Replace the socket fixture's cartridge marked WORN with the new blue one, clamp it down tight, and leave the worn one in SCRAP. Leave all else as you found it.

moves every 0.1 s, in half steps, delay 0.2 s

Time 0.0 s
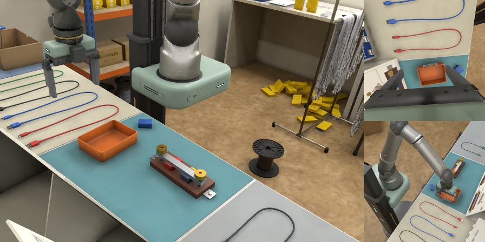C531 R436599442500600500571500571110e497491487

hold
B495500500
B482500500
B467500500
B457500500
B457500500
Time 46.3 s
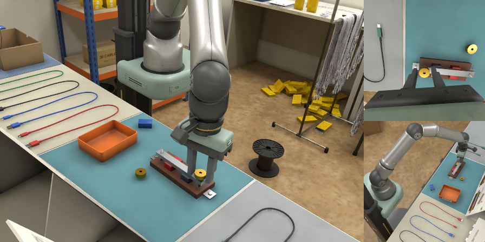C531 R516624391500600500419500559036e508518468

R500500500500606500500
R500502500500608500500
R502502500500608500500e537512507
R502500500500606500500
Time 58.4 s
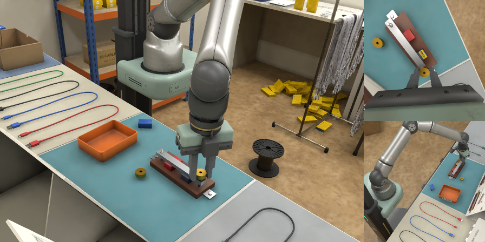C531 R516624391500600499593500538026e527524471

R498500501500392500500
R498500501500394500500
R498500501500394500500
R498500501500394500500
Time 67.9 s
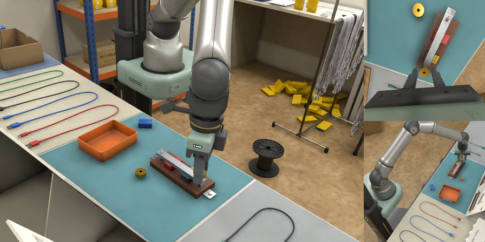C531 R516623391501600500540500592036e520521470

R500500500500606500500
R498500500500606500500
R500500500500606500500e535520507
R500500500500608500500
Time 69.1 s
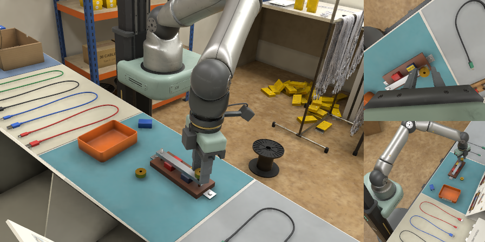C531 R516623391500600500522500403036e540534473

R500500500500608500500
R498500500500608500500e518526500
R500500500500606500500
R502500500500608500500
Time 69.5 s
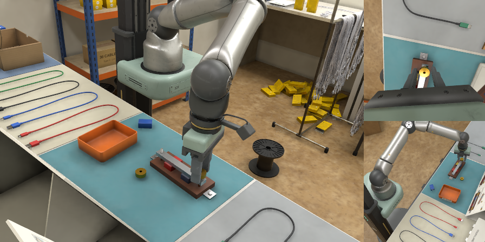C531 R516623391500600500443500418036e544539473

R500500500500606500500e514524501
R500502500500592500500
R500500500500574500500
R500500500500542500500
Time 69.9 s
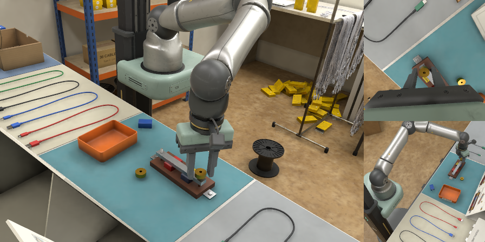C531 R516623391500600500401500484036e548545473

hold
R500500500500502500500
hold
hold
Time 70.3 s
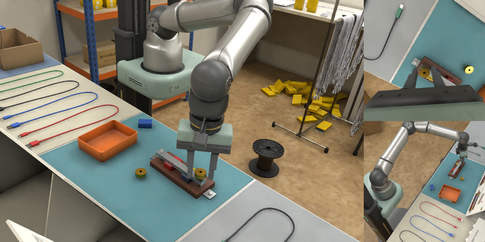C531 R516623391500600500401500511036e549547473

hold
hold
hold
R500502500
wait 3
R500500500500482500482
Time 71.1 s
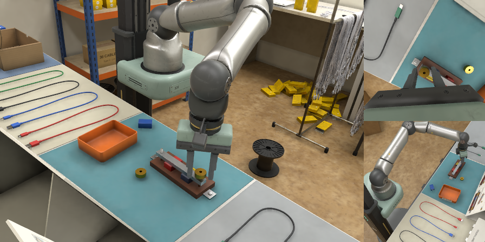C531 R516624391500600500401500511036e549547473

R500500500500458500500e500500500
R500500500500430500500
R502500500500404500500
R500498500500394500500
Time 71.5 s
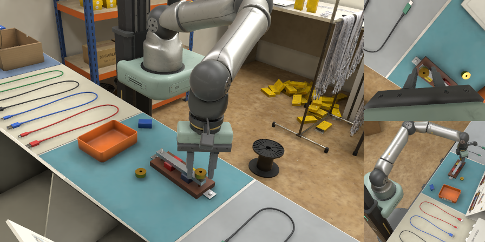C531 R516624391500600501401500489036e549547473

R500500500500394500500e487478501
R500500500500394500500
R500500500500392500500
R500500500500392500500e482474500
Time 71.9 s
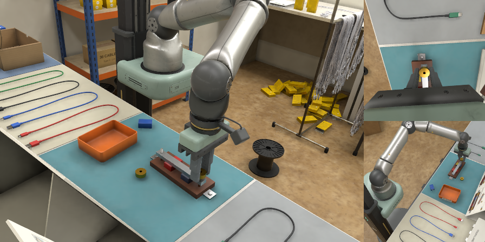C531 R516624391499600500440500420026e546542473

R500500500500394500500
R500500500500394500500e478476497
R500500500500392500500
R502500500500392500500e476478496
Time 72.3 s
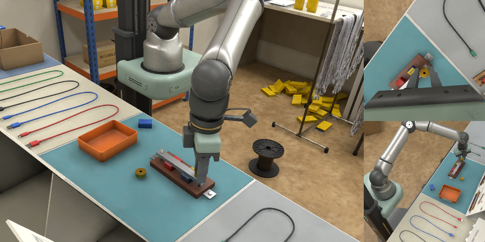C531 R516624391499600500518500402026e542536473

R500500500500392500500
R500500500500392500500
R500500500500394500500e474480496
R500500500500394500500
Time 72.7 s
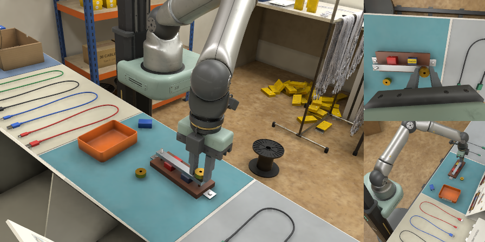C531 R516624391500600499585500448026e536530473

R500500500500392500500
R500500500500392500500
R500500502502392500500e472486495
R500500502500392500500
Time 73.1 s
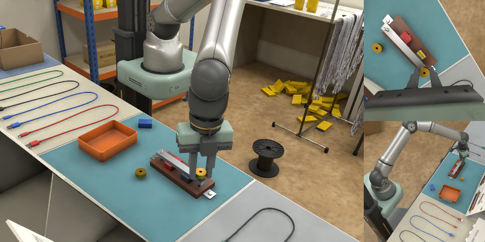C531 R516624391500600499596500528026e529526472

R500500502500394500500
R500500500500394500500
R500498500500392500500e473490493
R500498500500392500500
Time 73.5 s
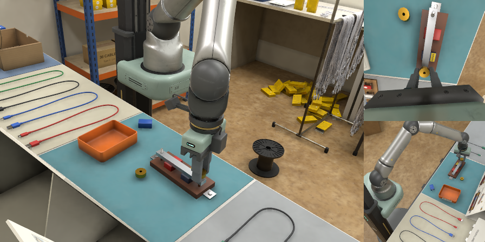C531 R516624391501600500544500590026e522522471

R500496500500394500500
R498494500500394500500
R500494500500394500500
R500496500500408500500
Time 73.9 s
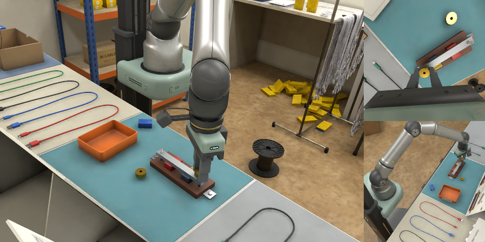C531 R516623391500600501463499593026e515520469

R500498500498426500500e484494498
R500500500498458500500
hold
R500500500
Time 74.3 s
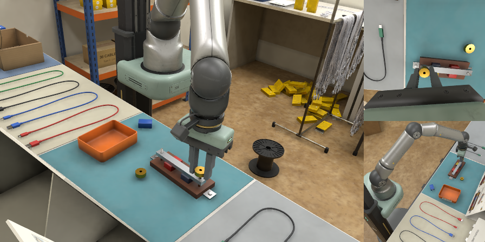C531 R516622391500600500415500552026e509518469

R500498500500500500500
hold
R500498500500502500500
R499488498500510500500
R496476493500522500500
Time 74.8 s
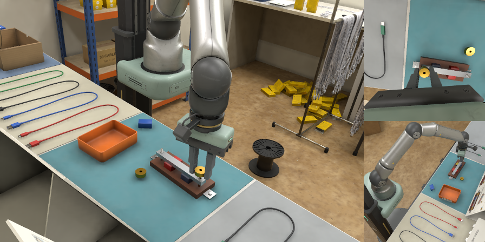C531 R516622391500600500413500550026e509518469

R484476473500554500500
R474488455502582500500
R472504446500594500500
R473516450500598500500
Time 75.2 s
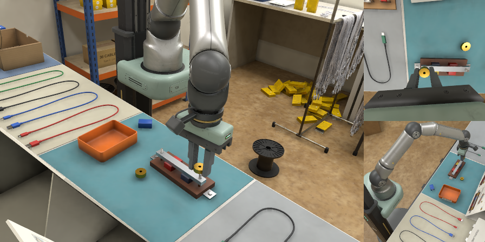C531 R514618388500600500427500568026e510518469

R478534462500598500500
R484552473500596500500e520550476
R493554488498586500500
R499548496498572500500
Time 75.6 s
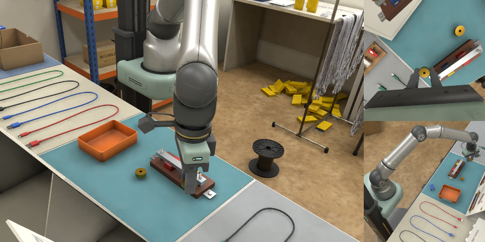C531 R508622378500600501493499600026e511529461

R498536500500542500500
R500524500
R502512500
hold
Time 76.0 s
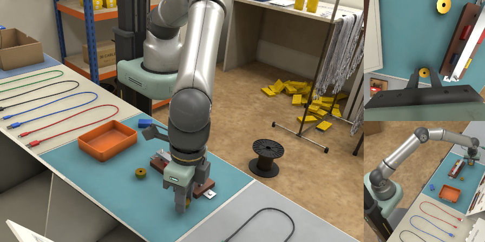C531 R507633376501600500544500590026e515536458

R500500500
hold
R500500500500500500514
hold
hold
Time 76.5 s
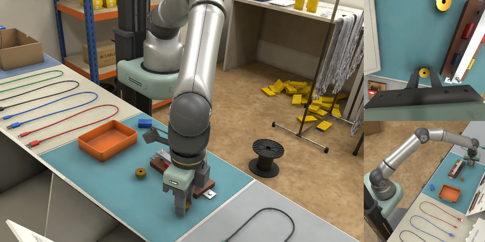C531 R507634376501600500544500590026e515537458

hold
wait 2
R500482500
R500460502500504500500
R499438514500512500500
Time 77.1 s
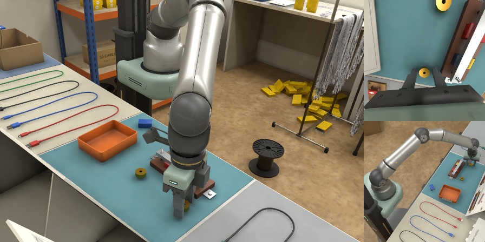C531 R507634376501600500544499590040e515537458

R496428532500520500496
R492442560500524500500
R490472584500524500500e520432561
R490498590502522500500
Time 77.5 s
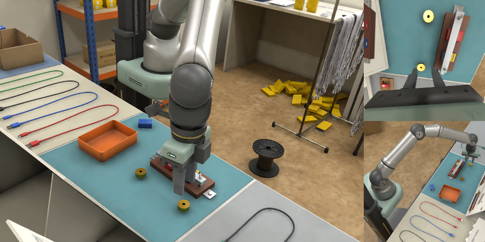C531 R507620381501600499554500584036e516528463

R492514584502522500500
R493528556502518500500
R495536528500510500500
R498536510500504500500
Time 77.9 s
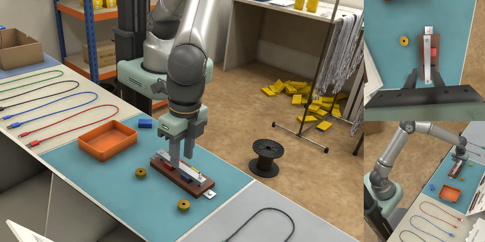C531 R505620400501600500568500574036e519515475

R499526504
R502514500
hold
hold
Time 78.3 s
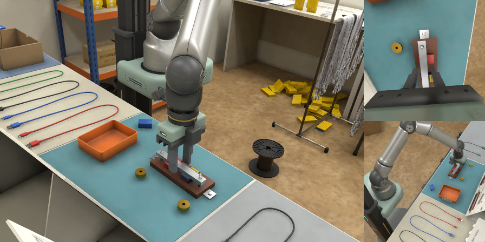C531 R505627402501600500570500571036e520516475

hold
R500500500500500500464
hold
hold
hold
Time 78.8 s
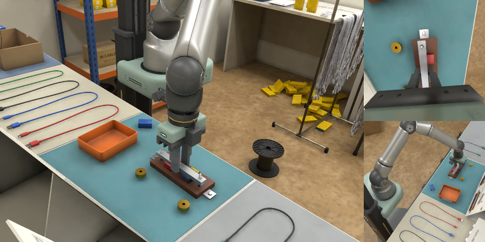C531 R505627402501600500570500572017e520516475

R500494500
R500482500
R500472500
R500468500
R510468511
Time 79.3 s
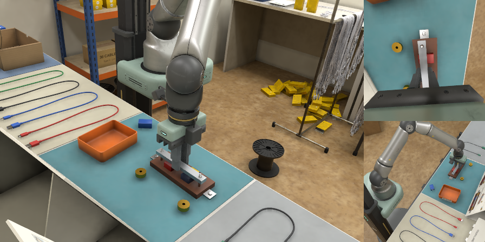C531 R505625402501600500570500572017e520515475

R526472529
R542486545
R556502559
R553526554e532492530
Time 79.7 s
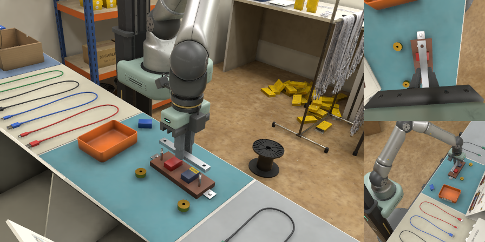C531 R508619405501600499570500572017e520511480

R536552538
R520562521502500500500
R508550510
R502536500
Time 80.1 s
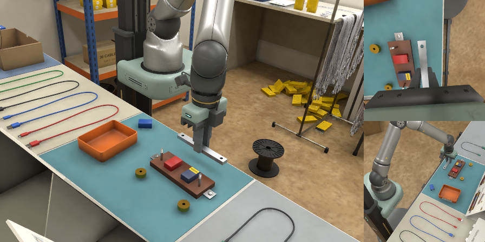C531 R519624416501600500570500572017e526509486

R500526500
R500514500
R500506500
hold
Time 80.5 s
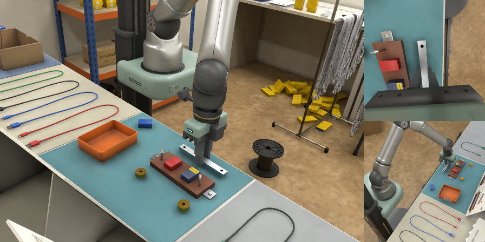C531 R520634417501600500570499572017e527513482

hold
R500502500500500500517
hold
hold
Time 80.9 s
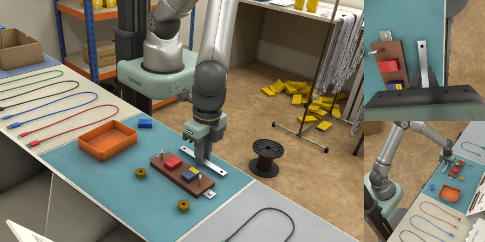C531 R520634417501600500570500572017e527513482

hold
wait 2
R500482500
R500460500500500500522
R496438491
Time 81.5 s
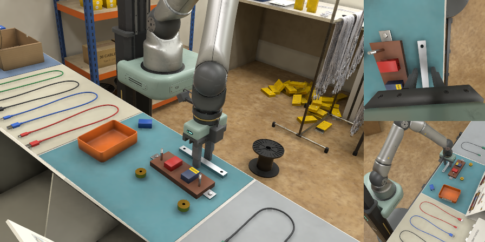C531 R520634417501600500570500572034e527513482

R490428475
R480444448
R468474428
R468510428
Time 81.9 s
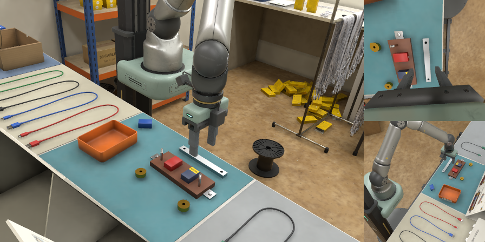C531 R518620413501600499570500572056e525508486

R477536443e500548449
R488544466500502500500
R495540486
R499532498
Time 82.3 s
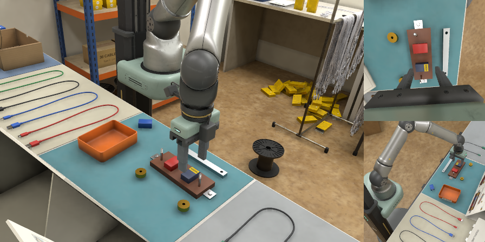C531 R512624399501600500570499572056e523516476

R500526500
hold
R500504500
hold
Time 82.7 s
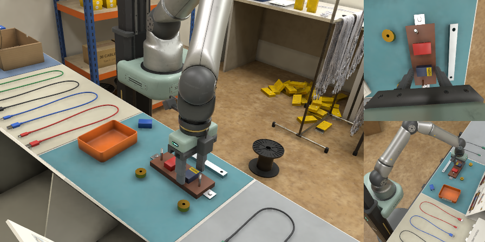C531 R511630398501600500570499571056e523520472

hold
R500498500500500500460
R500498500500500500460
R500500500500500500460
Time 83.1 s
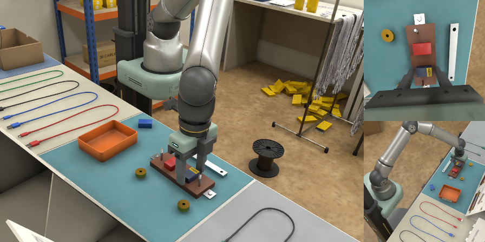C531 R511630398501600500570499571055e523521472

hold
R500498500
R500486500
R498468501500498500500
R486446507
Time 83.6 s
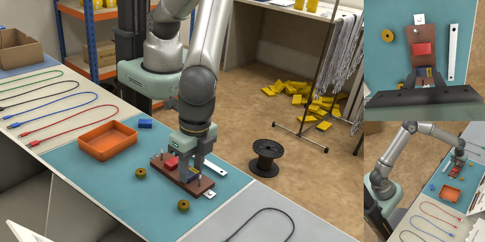C531 R511630398501600500570499571039e523520472

R471432518500496500500
R444448534
R418474548500496500500
R407490551500496500500e463464524
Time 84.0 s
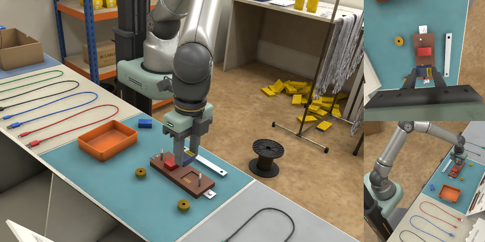C531 R507618401501600499569500573039e520514477

R407496553502496500500
R407500553501496502500
R404500555500496502500
R406500555500494500500
